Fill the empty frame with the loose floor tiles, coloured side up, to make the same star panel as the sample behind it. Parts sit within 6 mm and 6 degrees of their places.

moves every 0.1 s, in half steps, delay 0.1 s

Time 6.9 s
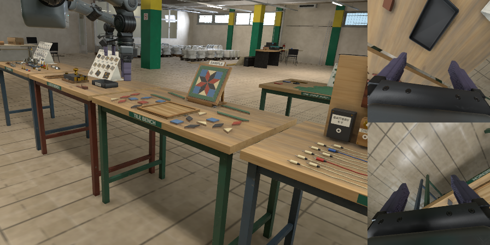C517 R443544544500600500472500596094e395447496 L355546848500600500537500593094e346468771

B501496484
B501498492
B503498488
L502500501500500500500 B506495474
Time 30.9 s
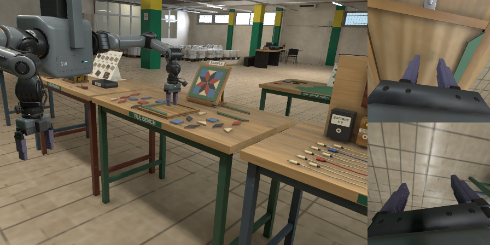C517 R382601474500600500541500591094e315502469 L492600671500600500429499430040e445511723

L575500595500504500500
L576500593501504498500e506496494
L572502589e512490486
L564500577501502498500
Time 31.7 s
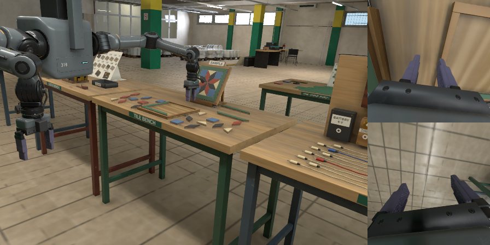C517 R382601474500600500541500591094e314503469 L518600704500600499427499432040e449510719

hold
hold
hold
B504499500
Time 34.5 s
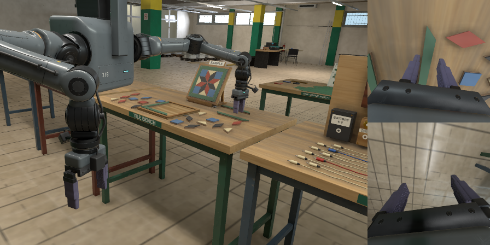C517 R446601412500600500541500591094e379503407 L585600642500600500426500433040e516510655

hold
L502520501
L506536501
L502536501500498500500
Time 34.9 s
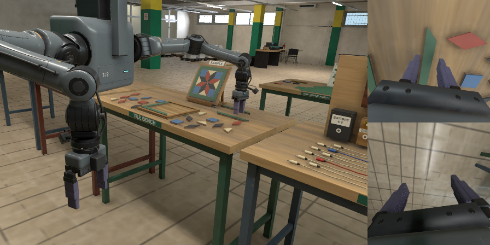C517 R446601412500600500541500591094e379503407 L585603643500600500426500433040e516511655

L500526500
L500520500
L502516501
L500510500
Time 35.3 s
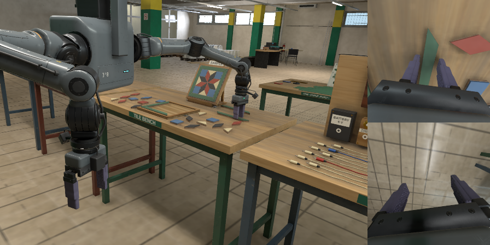C517 R446601412500600500541500591094e379503407 L585609643500600500427500432040e517513653

L500504500
hold
hold
L500500500500500500460
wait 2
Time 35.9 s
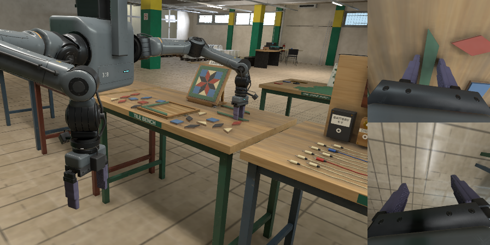C517 R446601412500600500541500591094e379503407 L585610643500600500427500432040e517514653

hold
hold
hold
L500496500
L500476500
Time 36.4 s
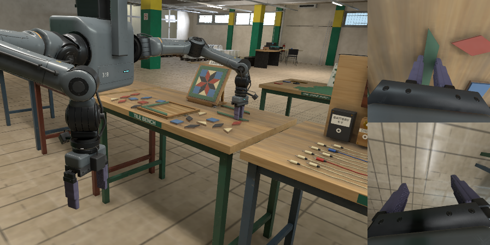C517 R446601412500600500541500591094e379503407 L585610643500600500427500432026e517514653

L496456503
L478458515
L451470530
L424484545502498501500
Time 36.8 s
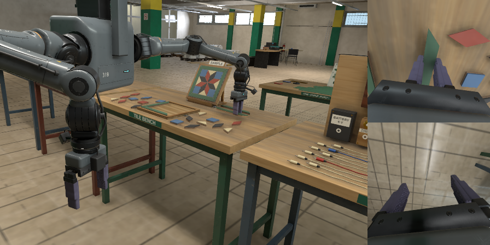C517 R446601412500600500541500591094e379503407 L580602646500600500427500432026e511511660

L407496555
L398500559499498502500
L400500559499496502500
L418500548
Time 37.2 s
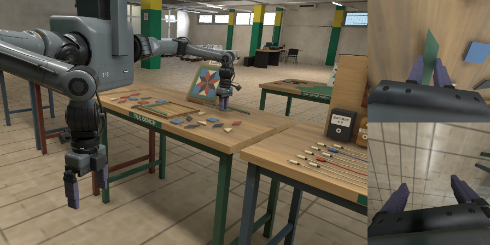C517 R446601412500600500541500591094e379504407 L559601658500600500428500431026e490517676

L435500537e434512532
L444500535e445502524
L435500542500498500500e435496525
Re500500500 L417500550500496500500e415486525
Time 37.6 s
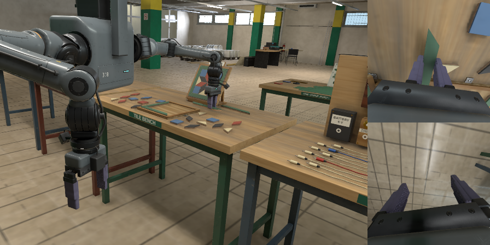C517 R446601412500600500541500591094e379503407 L547601665500600500428500430026e479519681

Re500502500 L401500557e405466522
L398500559499498502500e402446516
L405500559e415434505
Re502498501 L418500552502498501500e435434498
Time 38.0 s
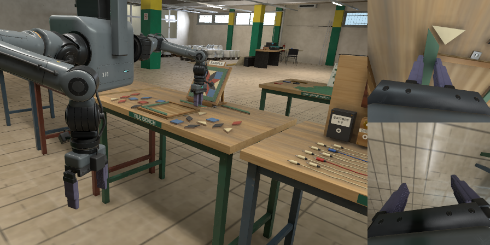C517 R446601412500600500541500591094e379504407 L525601678500600499430500429026e459512685

L434504541502498501500e450452495
L455510527
L472512517
L487504507
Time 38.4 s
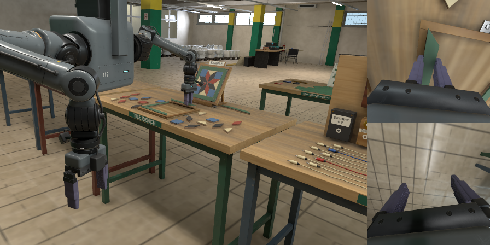C517 R446601412500600500541500591094e379503407 L512603686500600500431500428026e447501685

L496500503
hold
hold
L500504500500498500500
L500508500
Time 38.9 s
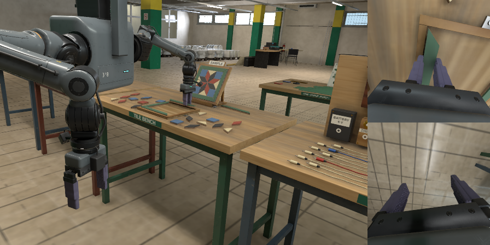C517 R446601412500600500541500591094e379503407 L511603686500600500431500428026e446501684

L502514501
L502518501
L503512504
L503506504
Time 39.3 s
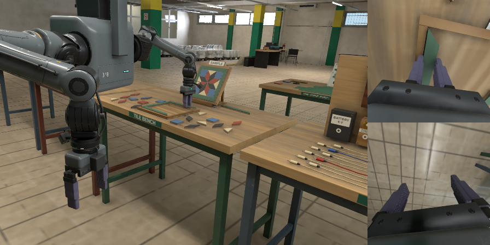C517 R446601412500600500541500591094e379503407 L512607686500600500431500427026e447502685

L503502504
L502502501
hold
hold
hold
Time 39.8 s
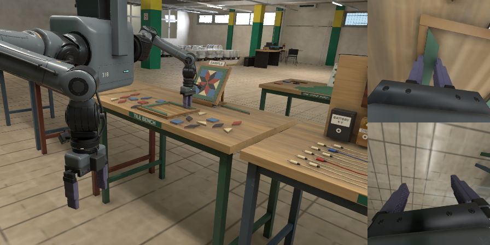C517 R446601412500600500541500591094e379503407 L512607686500600500431500428026e447502685

L502500501500498500514
hold
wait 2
L500500500500500500500
hold
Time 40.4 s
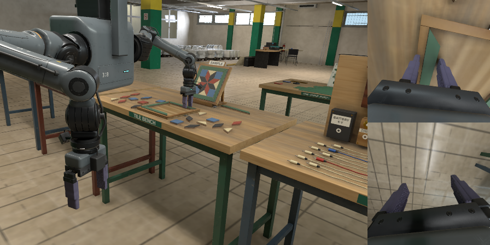C517 R446601412500600500541500591094e379503407 L512607687500600500431500427040e448502685

L499494502
L499484502
L515480497
L541482493
L573486488500502500500e556516502
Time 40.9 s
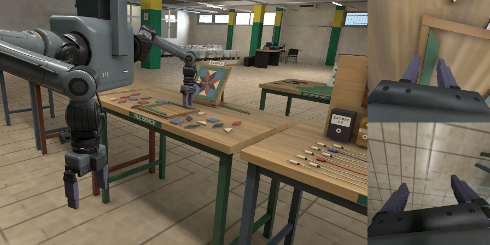C517 R446601412500600500541500591094e379503407 L513605687500600500431500427040e448501685

L599492487500504500500e583528499
L614498486500504500500e601536492
L617500488502504501500
L617500492502504501500
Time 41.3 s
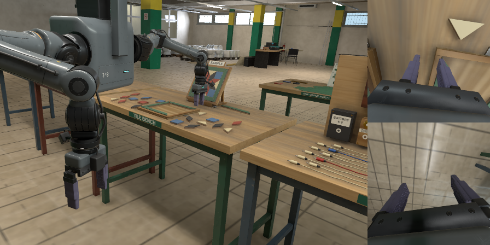C517 R446601412500600500541500591094e379504407 L533603684500600499430500429040e465507684

L619500496500504500500
L614500502501504498500
L605502509
L592502513502502501500
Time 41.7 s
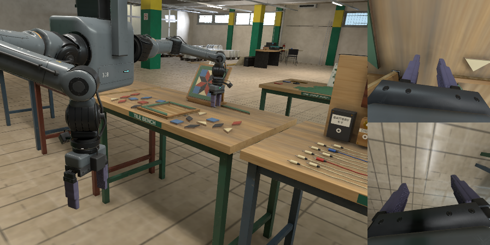C517 R446601412500600500541500591094e379503407 L559603683500600499428499431040e489515677

L568504513502504501500e581516438
L549504514e561500445
L539502520e561502440
L534508517e573512424
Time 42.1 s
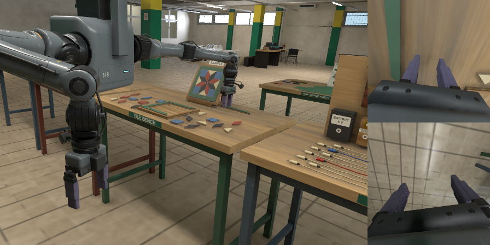C517 R446601412500600500541500591094e379504407 L575604686499600499426499432040e508520663

L524514511500500500500e562516422
L521506512501500498500e545514436
L522498517504502497500e523502467
L519500515503502499500e507494492
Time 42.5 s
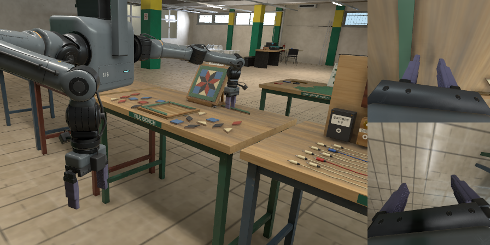C517 R446601412500600500541500591094e379503407 L580605688500600499426500432040e521523647

L506506510e499496502
Le497498505
hold
hold
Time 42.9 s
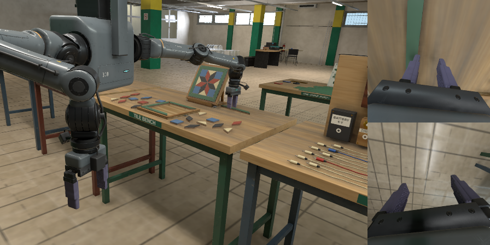C517 R446601412500600500541500591094e379503407 L583606690500600500426500433040e522522647

hold
hold
L530500524508500491500
L560500548518500480500
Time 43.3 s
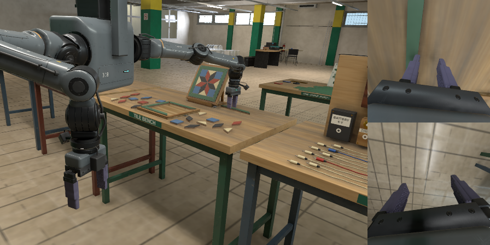C517 R446601412500600500541500591094e379504407 L584606691501600501426502433040e522522647

L561500546518500480500
L548500536513500485500
L528508520508502491500
L510514506
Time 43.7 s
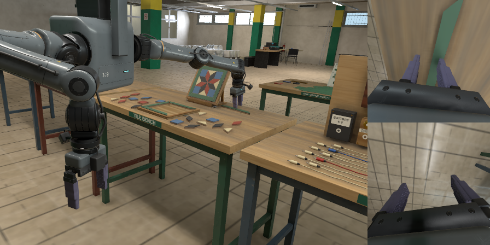C517 R446601412500600500541500591094e379503407 L595606700513598512427518434040e523527643

L501512498
L498506495501498498500
L495506488
L488508480
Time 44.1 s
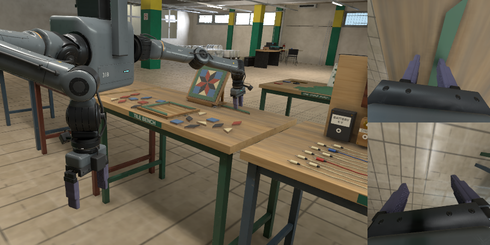C517 R446601412500600500541500591094e379503407 L595607700515598513427520434039e523528644

L484508471e480470539
L484508468e465466558
L484506468e460474558
Re499502502 L484506468e464480551
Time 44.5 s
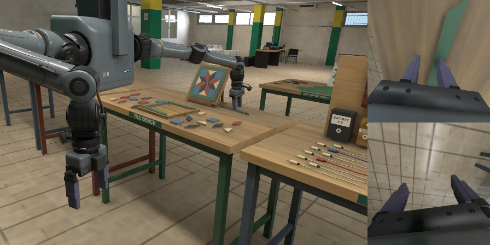C517 R446601412500600500541500591094e379503407 L593607695515598513427520434039e519522651

L485506469
L484506471
L483506470
L485504469
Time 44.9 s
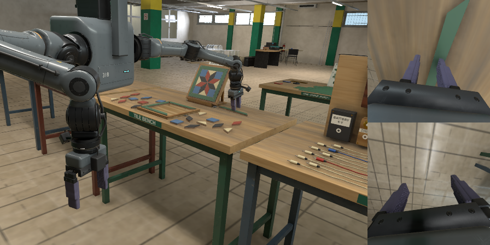C517 R446601412500600500541500591094e379503407 L590607689515598514427520434039e512518660

L488496480
L492488491498502503500
L488488489490502510500
L482494483482500520500
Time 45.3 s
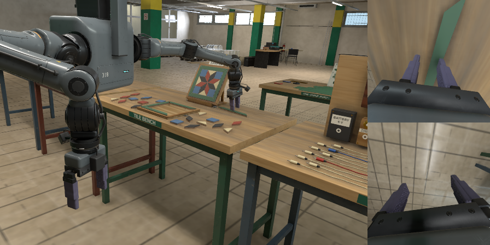C517 R446601412500600500541500591094e379503407 L587606685513598512426518435040e509517663

L480502482484500521500
L485502482487500515500
L489502491
L497500498
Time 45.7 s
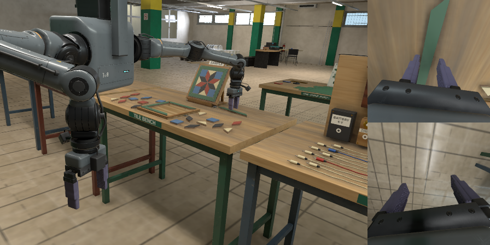C517 R446601412500600500541500591094e379503407 L584606681500600500425501433040e517519653

L500500500499500502500
hold
L501500498
hold
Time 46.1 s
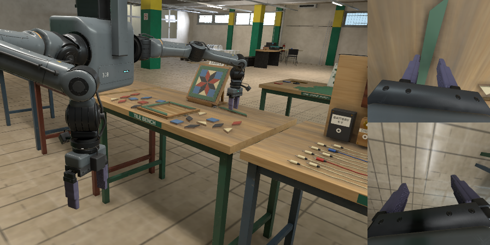C517 R446601412500600500541500591094e379503407 L584605681500600500425500433040e519519652

hold
L499500502
L499500502
hold
